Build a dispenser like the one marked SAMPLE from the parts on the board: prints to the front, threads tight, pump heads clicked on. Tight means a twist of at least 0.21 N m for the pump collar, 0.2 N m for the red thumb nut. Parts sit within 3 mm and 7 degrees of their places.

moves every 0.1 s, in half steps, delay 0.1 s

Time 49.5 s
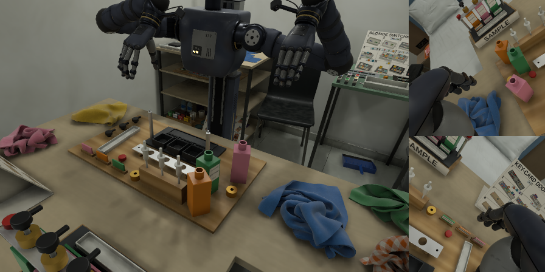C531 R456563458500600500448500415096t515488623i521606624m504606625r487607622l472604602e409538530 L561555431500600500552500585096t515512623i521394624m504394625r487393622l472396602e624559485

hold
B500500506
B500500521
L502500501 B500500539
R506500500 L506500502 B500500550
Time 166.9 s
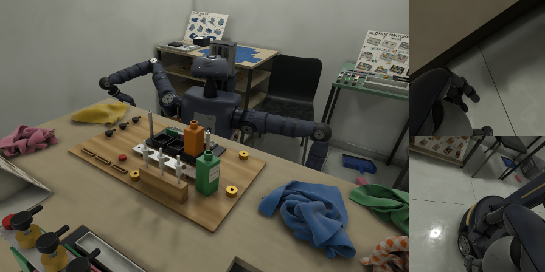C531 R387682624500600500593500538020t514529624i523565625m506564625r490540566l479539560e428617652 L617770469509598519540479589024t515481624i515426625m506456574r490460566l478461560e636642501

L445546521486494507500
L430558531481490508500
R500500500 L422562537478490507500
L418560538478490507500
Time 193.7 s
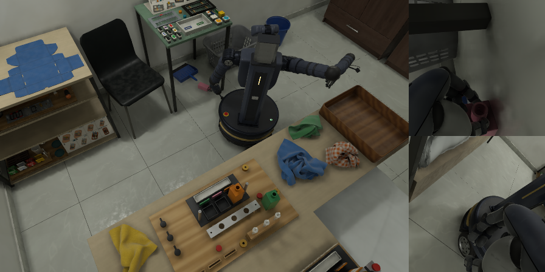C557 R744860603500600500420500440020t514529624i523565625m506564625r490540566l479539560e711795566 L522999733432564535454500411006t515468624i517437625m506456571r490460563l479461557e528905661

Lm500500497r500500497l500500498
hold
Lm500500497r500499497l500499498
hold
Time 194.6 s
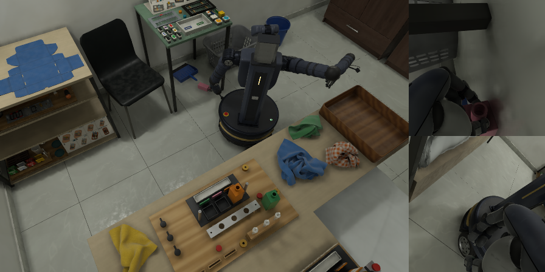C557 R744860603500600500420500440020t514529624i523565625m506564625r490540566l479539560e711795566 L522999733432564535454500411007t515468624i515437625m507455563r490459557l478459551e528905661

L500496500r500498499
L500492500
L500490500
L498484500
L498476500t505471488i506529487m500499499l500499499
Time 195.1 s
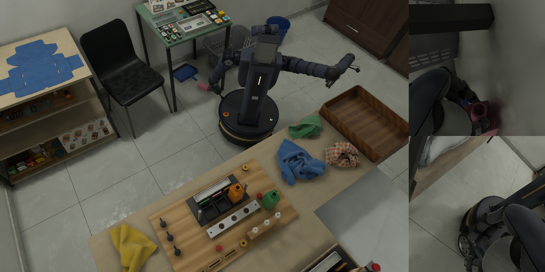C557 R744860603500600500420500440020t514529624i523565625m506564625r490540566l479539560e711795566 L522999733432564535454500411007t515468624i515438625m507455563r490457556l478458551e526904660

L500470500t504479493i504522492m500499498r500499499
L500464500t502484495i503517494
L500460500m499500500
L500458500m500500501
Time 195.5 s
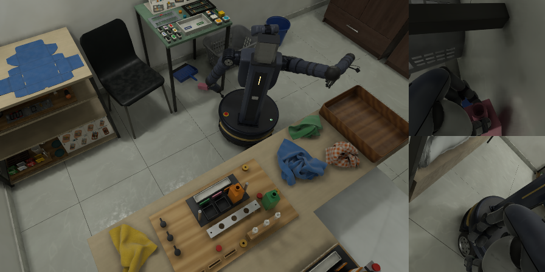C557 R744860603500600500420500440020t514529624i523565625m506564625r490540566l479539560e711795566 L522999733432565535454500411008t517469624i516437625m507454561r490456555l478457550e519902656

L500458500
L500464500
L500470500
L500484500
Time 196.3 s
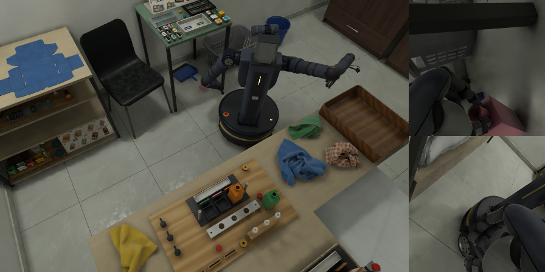C557 R744860603500600500420500440020t514529624i523565625m506564625r490540566l479539560e711795566 L522990733432564535454500411007t517469624i515438625m507454562r490456556l478457550e510898652

L496492499497500495500t503465483i507535482
L487486498493500485500
L481480498489500478500
L479478496486500472500t503475487i505524486l501501500
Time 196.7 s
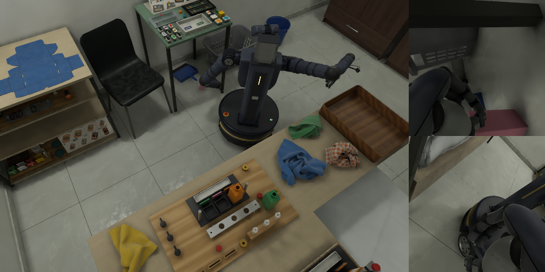C557 R744860603500600500420500440020t514529624i523565625m506564625r490540566l479539560e711795566 L521989733435568534454500411000t516458620i517449621m507454562r490456556l478457550e507896651

L475476497486500468500
L476480501488500472500t499504504i498494504m499502512r500503510l501503509
Lt500503504i499494504
Lt499501503i499497503
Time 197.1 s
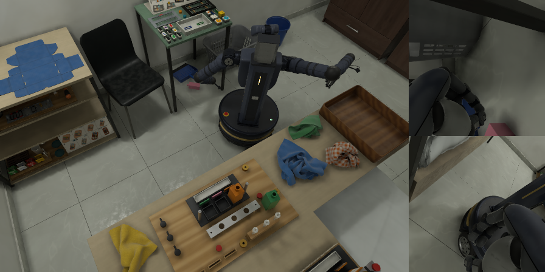C557 R744860603500600500420500440020t514529624i523565625m506564625r490540566l479539560e711795566 L517984732452584526454501411000t515459623i516446624m506457569r490459562l479460555e496888651

Lt500497501i500503501m500500503
L500500500i501506500
Lt502484494i503517493m500500499r500500499l500500499
Lt503474488i505527487m500500497r500500497l500500497
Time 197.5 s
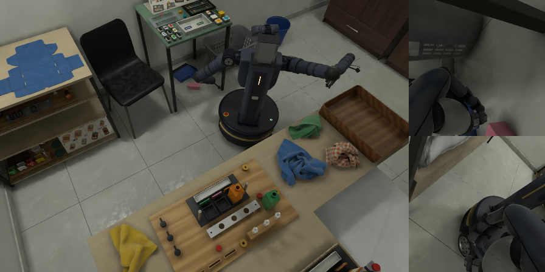C557 R744860603500600500420500440020t514529624i523565625m506564625r490540566l479539560e711795566 L517984732453584526454501411000t515459625i516447626m506457574r490459566l479461559e495887651

Lt501488496i502510496m500500497l501500497
Lt501496499i501501500m500500497r500500497
Lt501496498i501504499m500500497r500500497l500499498
Lt501498498i500502499l500500498
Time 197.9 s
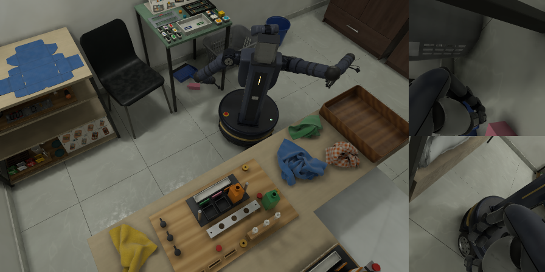C557 R744860603500600500420500440020t514529624i523565625m506564625r490540566l479539560e711795566 L517984732453584526454501411000t514458625i517447626m506457570r490459562l479461556e495887651

Lt500510501i500488502m500501510r500500499l500500499
Lt499528503i501466503m499489537r500500501
Lt499541501i504455501m499461552r500500503l500500502
Lt501541497i505462497m500445541r500500504l500500503
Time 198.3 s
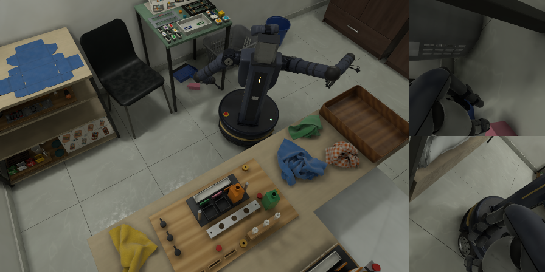C557 R744860603500600500420500440020t514529624i523565625m506564625r490540566l479539560e711795566 L517984732452584526454501411022t514477627i518426629m505453597r490460561l479460555e495887651

Lt501528496i505480497m501456517l500500503
Li503488497m501478502r500500502
Lm501487499r500500502l500500502
Lt501501500
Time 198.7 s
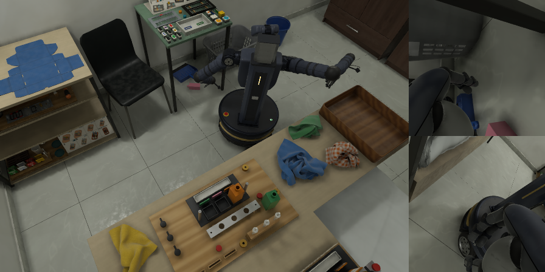C557 R744860603500600500420500440020t514529624i523565625m506564625r490540566l479539560e711795566 L517984732452584526454501411096t515511623i523398625m506402626r490460565l479461558e495887651

L488500502502502498500t501492502i500511501m500510500
L466500505505502493500t500484502i500515501m500512500
L437496511506502487500t500487501i500513500m500511500
L416486519508502478500t500491500i500503500m500505500
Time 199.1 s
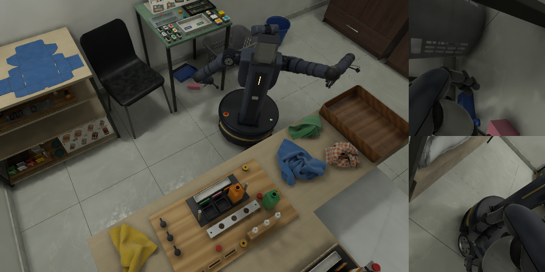C557 R744860603500600500420500440020t514529624i523565625m506564625r490540566l479539560e711795566 L512984733456585528453505412080t515502625i523408626m506407625r490460566l478461559e494886651

L400474522504500471500i500502500m500504500
L398462520497494466500i500502500
L401448524492488461500i500499500m500501500
L411436526488484458500t500497500i500505500m500505499r500500499l501500499e469462516
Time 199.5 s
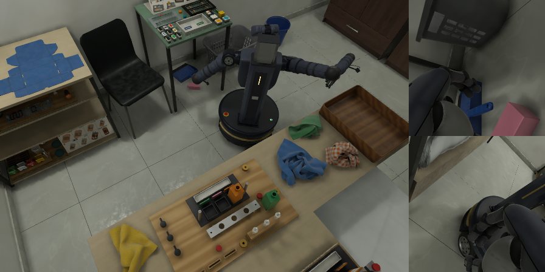C557 R744859603500600500420500440020t514529624i523565625m506564625r490540566l479539560e711795566 L492978738475593528458515411070t515496625i523411625m506411626r490460566l478461559e492884645

L422428526483480456500t500499500i500501500m500501500l501500500e451438540
L434422527479480455500t500493500i500503500m500503500e451428549
L449424520477480454500t500500499i500498500m500498501e462436546
L460424516475480454500m500498500
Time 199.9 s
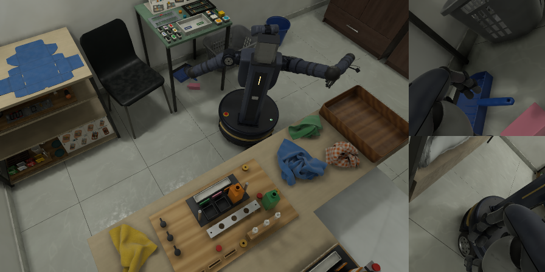C557 R744860603500600500420500440020t514529624i523565625m506564625r490540566l479539560e711795566 L478963743504599514476514404063t515492625i523413626m506414625r490460566l479461559e484874651

L474428511475482458500t500503500
L484438509480486463500
L491452504486490468500r500500501
L496466501489494476500
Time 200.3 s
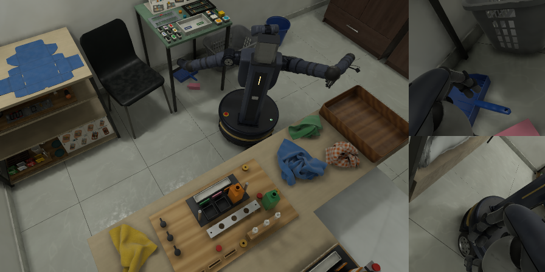C557 R744860603500600500420500440020t514529624i523565625m506564625r490540566l479539560e711795566 L474949744532595500490504401068t515495624i523412626m506412625r490460566l479461559e480864658

L500478500493496485500
hold
hold
hold
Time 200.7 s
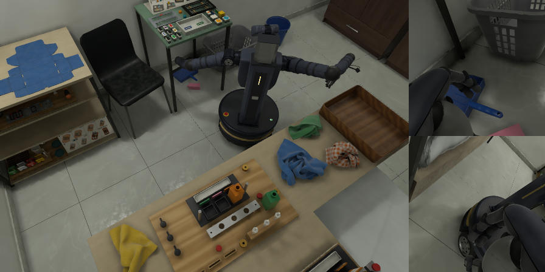C557 R744859603500600500420500440020t514529624i523565625m506564625r490540566l479539560e711795566 L474945744541591497493500400068t515495625i523412626m506412625r490460566l479461559e479863660

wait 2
R500504500 L500504502
R500514500e500514500 L500514500e501512504
R500526500e500528500 L500526500e498524502
R500536500e500538500 L498536500e498536500
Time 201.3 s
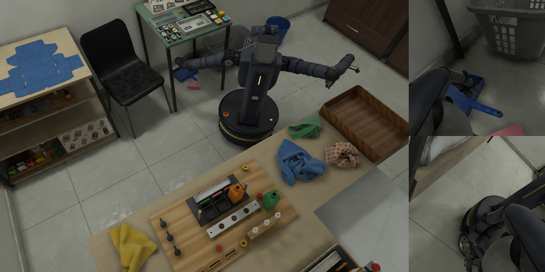C557 R744862603500600501420500440020t514529624i523565625m506564625r490540566l479539560e711796566 L474947744540591497493500400068t515495625i523412626m506412625r490460566l479461559e480864661

R500544500e500542500 L498544500e500544502
R500552500e502546500 L500552500e505550505
R500548500e502542500 L502548500e505548503
R500540500e500538500 L502538500e500540500
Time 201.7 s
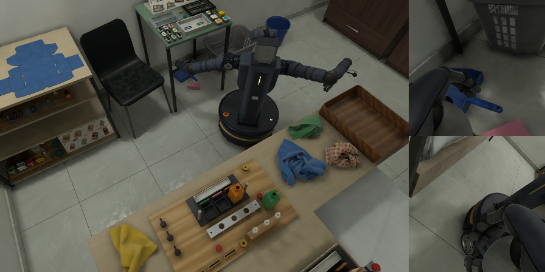C557 R744870603500600500420500440020t514529624i523565625m506564625r490540566l479539560e711805566 L474956744540591497493500400068t515495625i523412626m506412625r490460566l479461559e480873661

R500538500e500538500 L500538500e498538500
R500540500e500540500 L500540500e500540502
R500538500e500538500 L500540500e500540502
R500536500e500538500 L500538500e500538500
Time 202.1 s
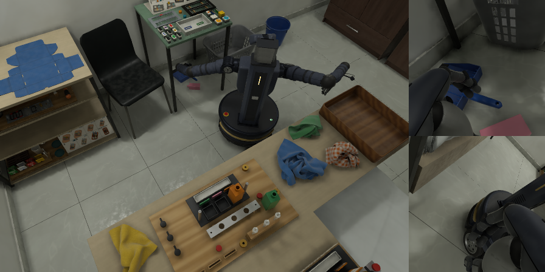C557 R744879603500600500420500440020t514529624i523565625m506564625r490540566l479539560e711813566 L474964745540591497493500400068t515495625i523412626m506412625r490460566l479461559e480882661

R500536500e500538500 L500538500e498538500
R500538500e500538500 L500536500e498538498
R500540500e500540500 L500540500e500540500
R500540500e500540500 L500538500e500540500
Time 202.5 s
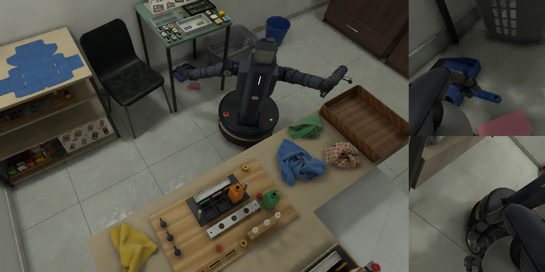C557 R744888603500600500420500440020t514529624i523565625m506564625r490540566l479539560e711822566 L474974745540591497493500400068t515495625i523412626m506412625r490460566l479461559e480890661

R500540500e500540500 L500540500e500540500
R500540500e500540500 L500540500e500540500
R500540500e500540500 L500540500e500540500
R500538500e500538500 L500538500e500538500
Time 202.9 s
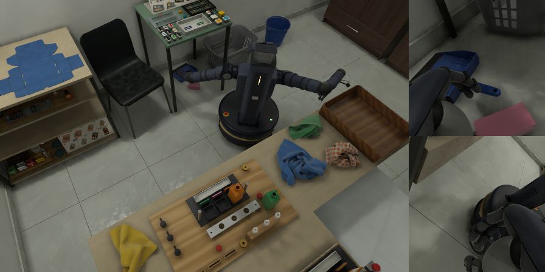C557 R744897603500600500420500440020t514529624i523565625m506564625r490540566l479539560e711830566 L474982745540591497493500400068t515495625i523412626m506412625r490460566l479461559e480899661

R500536500e500538500 L500536500e498536500
R500536500e500538500 L500538500e498538500
R500538500e500540500 L500538500e500540500
R500538500e500538500 L500538500e500540500
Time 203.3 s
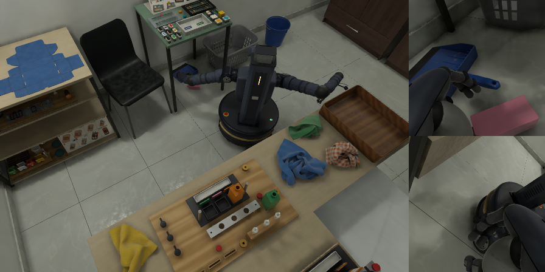C557 R744905603500600500420500440020t514529624i523565625m506564625r490540566l479539560e711838566 L474991745540591497493500400068t515495625i523412626m506412625r490460566l479461559e480907661

R500532500e498536500 L500530500e495532497
R500520500e496528501 L500520500e493522495
R500508500 L500508500
hold
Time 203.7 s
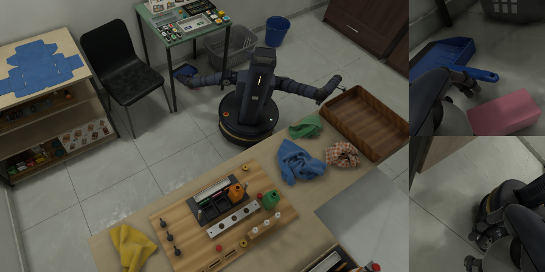C557 R744910603500600501420500440020t514529624i523565625m506564625r490540566l479539560e711846566 L474996744540591497493500400068t515495625i523412626m506412625r490460566l479461559e479914661

hold
hold
L500502500
L500502500
L502514500
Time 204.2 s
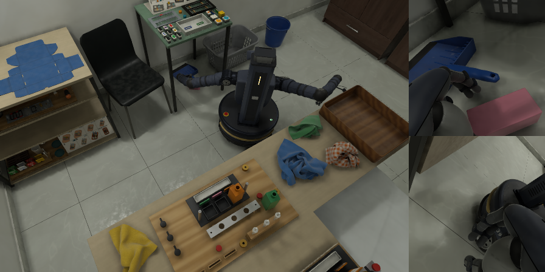C557 R744911603500600500420500440020t514529624i523565625m506564625r490540566l479539560e711846566 L474996745540591497493500400068t515495625i523412626m506412625r490460566l479461559e479914661

L502528500
L502538500
L502542500
L502536502
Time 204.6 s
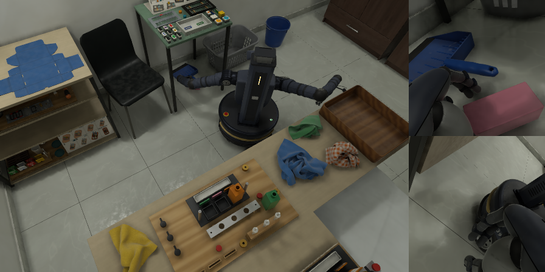C557 R744911603500600500420500440020t514529624i523565625m506564625r490540566l479539560e711846566 L474999744541591497493500400068t515495625i523412626m506412625r490460566l479461559e482918662

L500526500
L500512500
L500504500
hold
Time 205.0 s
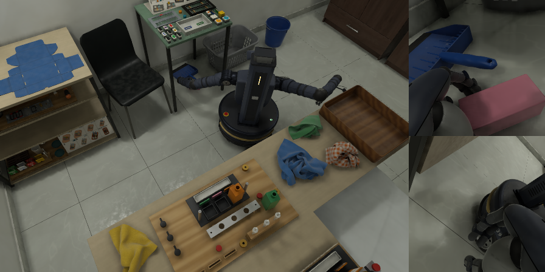C557 R744911603500600500420500440020t514529624i523565625m506564625r490540566l479539560e711846566 L474999745541591497493500400068t515495625i523412626m506412625r490460566l479461559e486922665

hold
Lt500497500i500503500m500503500
Lt500496500i500504500m500505500
Lt500496500i500504500m500505500
Lt500496500i500504500m500505500
Lt500496500i500505500m500505500
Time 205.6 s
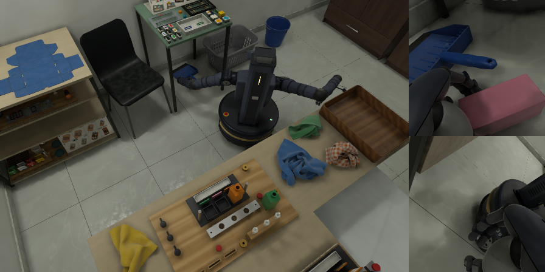C557 R744911603500600500420500440020t514529624i523565625m506564625r490540566l479539560e711846566 L474999744540591497493500400061t515491625i523415626m506416625r490460566l479461559e486922665

Lt500496500i500505500m500505500
Lt500496500i500505500m500505500
Lt500496500i500505500m500505500
Lt500496500i500505500m500505500
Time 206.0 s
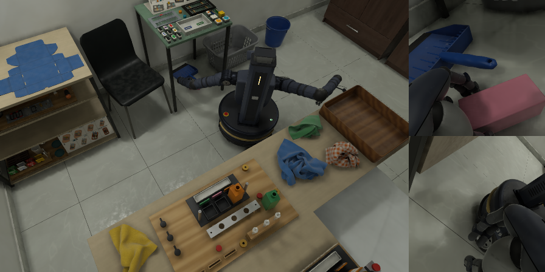C557 R744911603500600500420500440020t514529624i523565625m506564625r490540566l479539560e711846566 L474999744540591497493500400049t515486625i523422626m506423625r490460566l479461559e486922665

Lt500501500i500505500m500500499
Lt500487498i500506499m500506498r500500499l500500499
Lt502471494i499512497m500513496r500500497l500500497
Lt503458487i498518495m500519494
Lt504460488r500500497l500500497
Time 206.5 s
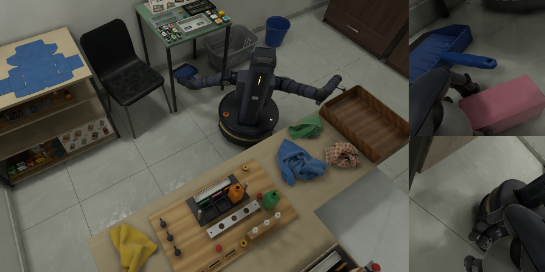C557 R744911603500600500420500440020t514529624i523565625m506564625r490540566l479539560e711846566 L474999744540591497493500400045t515485624i524425625m506425625r490460565l479460558e486922665

Lt504460487i498520495m499520493r500500497
Ll500499498
Lr500500497l501499498
hold
Lr499500497l500500498
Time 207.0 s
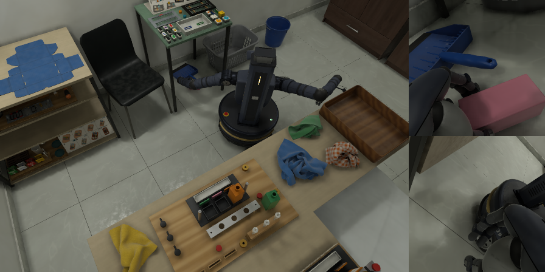C557 R744911603500600500420500440020t514529624i523565625m506564625r490540566l479539560e711846566 L474999744540591497493500400044t515484624i523425625m506425625r491460560l479460554e486922665

hold
hold
L500496500r500499498l500499498
L500490500
L498484500
